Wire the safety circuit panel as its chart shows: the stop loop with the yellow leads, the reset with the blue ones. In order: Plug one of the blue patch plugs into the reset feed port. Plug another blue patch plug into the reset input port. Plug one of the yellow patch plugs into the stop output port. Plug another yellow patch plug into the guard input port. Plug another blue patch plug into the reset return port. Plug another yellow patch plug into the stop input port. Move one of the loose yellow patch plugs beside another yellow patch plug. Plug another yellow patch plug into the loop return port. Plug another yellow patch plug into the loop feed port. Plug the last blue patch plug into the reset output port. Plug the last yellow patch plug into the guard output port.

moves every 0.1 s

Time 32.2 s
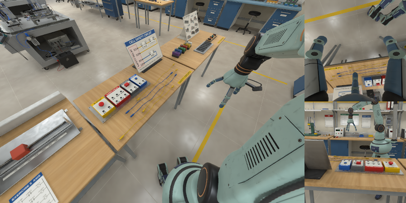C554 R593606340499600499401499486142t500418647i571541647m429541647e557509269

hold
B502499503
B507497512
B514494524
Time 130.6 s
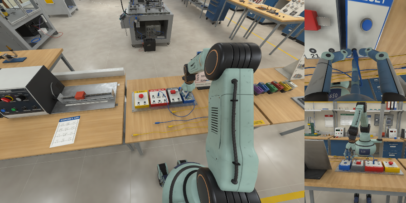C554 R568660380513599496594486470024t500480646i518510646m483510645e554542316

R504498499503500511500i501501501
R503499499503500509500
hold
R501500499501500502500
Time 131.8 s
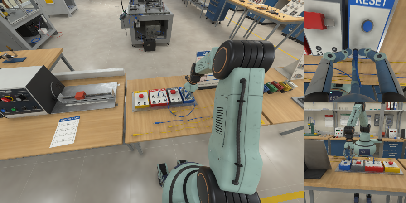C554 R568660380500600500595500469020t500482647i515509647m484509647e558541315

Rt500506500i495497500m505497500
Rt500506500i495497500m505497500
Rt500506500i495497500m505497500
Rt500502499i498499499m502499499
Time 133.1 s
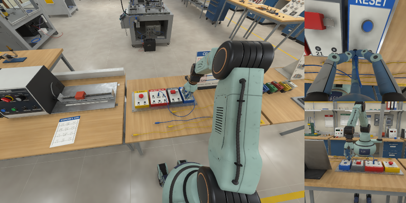C554 R568660381500600501595500469006t500491646i509505647m489507647e558541315

R500510500
R500511499
R500511500
R500512500
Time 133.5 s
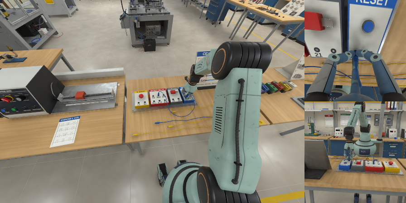C554 R568662381500600501595500469006t500491646i509505646m489506646e559542316

hold
hold
R501508499i469483475m532482475
R501505499t500518489i476487483m525486483
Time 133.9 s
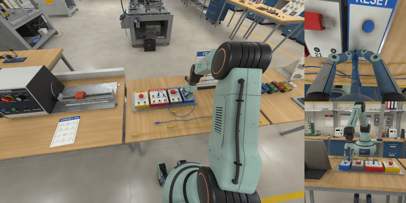C554 R568662381500600501595500469006t500491646i509505646m489506646e559542316

R500502499t500502497i494497495m508496495
R500499499t500494500i503503500m498501500
R500494500t500487500i510507500m491505500
R500486500t500486500i511508500m490506500
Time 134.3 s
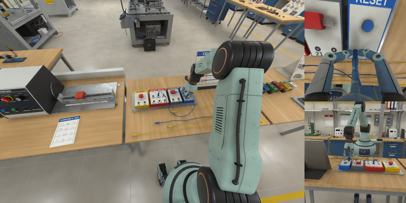C554 R568660380500600500595500469019t500482646i515509646m485509646e558541315

R500480500t500491500i509506500
R500476499t500498500i503502500m497502500
R498469497500499503500
R495463494501497506500t500501500m501499500
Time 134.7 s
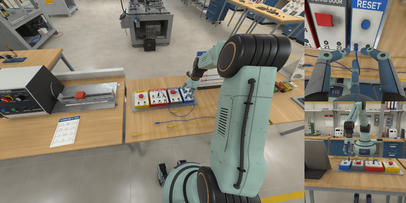C554 R567648379497600501595503470031t500477646i520512646m479512646e558535310

R492462489503494510500t500503499i495497498m506497498
R488467485503492513500t500497500i502501500m498501500
R487478483503492515500
R487488483502492516500t500493501i507504501m493504501
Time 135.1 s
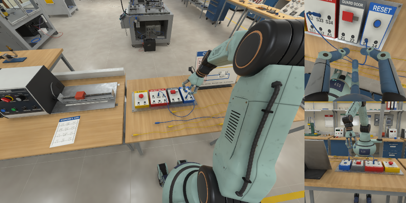C554 R562635373478597505596522482033t500475646i521512646m479512646e559526301

R487496484502491517500
R486500484502491517500t500494500i506503500m494504500
R487503484501491516500i504502500
R487507484501491516500t500495500i505503500m495503500
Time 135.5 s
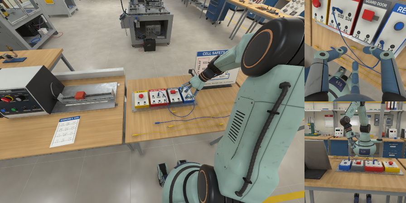C554 R555635366455589502589545495047t500468646i527516646m473516646e563525299

R487515484500491517500
R486524484500492517500t500497500i503502500m497502500
R487534485499492516500
R488541486499492514500
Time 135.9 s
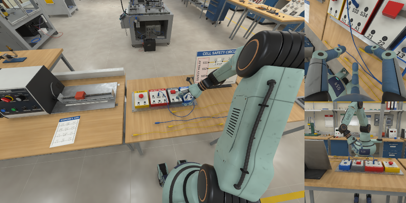C554 R549646359435576495576565505054t500465646i530518646m470518646e568533306

R491541489499494511500
R493536492499496508500
R495528494499497506500
R497520496500498504500
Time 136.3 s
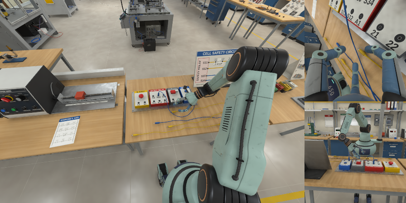C554 R546660356427568490567574509055t500465646i531518646m469518646e572545315

R499510497500499502500
R499503499
hold
hold
Rt500505500i495497500m505497500
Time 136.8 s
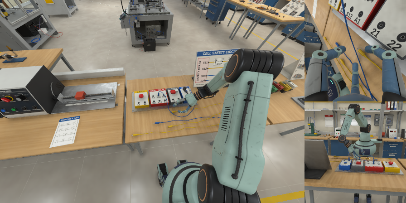C554 R545662355426567490566574509055t500465646i531518646m469518646e573548317

R499502500500498500500t500511500i490494500m510494500
R498504499500496500500t500511500i490494500m510494500
R498505500500496500500t500502500i499499500m501499500
R498505500500496500500t500504499i494497498m505497498
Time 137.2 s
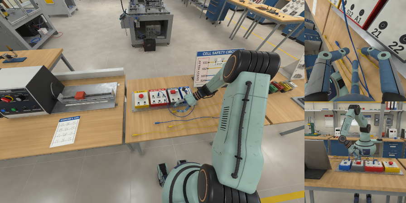C554 R545663355427567487566574512035t500475646i522513647m478513646e572549318

R498505499500497500500t500504500i497498500m503498500
R497505499t500504499i495497499m505497499
R497505500t500506498i492495497m508495497
R497505500t500501500i499500500m501500500
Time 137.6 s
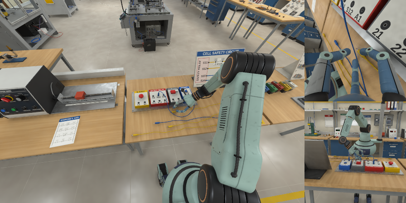C554 R544665355427567485565574514025t500479645i517510645m482510645e572551319

R498504500t500504499i496498498m504498498
R498504499t500498501i501501501m499501501
R498505499t500503499i495497499m505497499
R498505499t500499501i502501501m498501501
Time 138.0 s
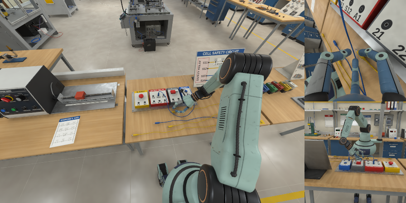C554 R543667355427567485565574514021t500480645i515509645m485509645e572552320

R498505499t500503499i497498499m503498499
R498505499t500497501i505503502m495502502
R499505499t500497501i504502502m496502502
R499505499
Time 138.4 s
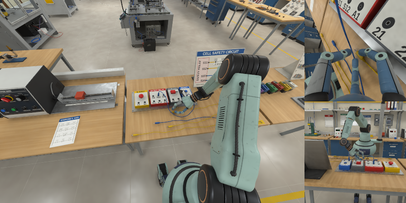C554 R542669354427567485565574514023t500480646i517510646m483510646e572554321

R499505498
R499505498
R499505498
R499505498
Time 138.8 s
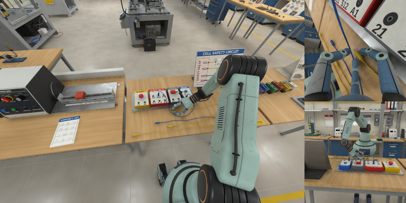C554 R541672353427567485565574514027t500478646i518511647m481511646e572555322

R499505498
R500505498
R500505499
R499506499
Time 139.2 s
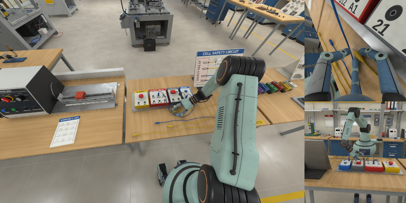C554 R541674353427567485565574514025t500478646i517509646m482510646e572556322

R500500500
R500498501i503504501
hold
Ri503503501
hold
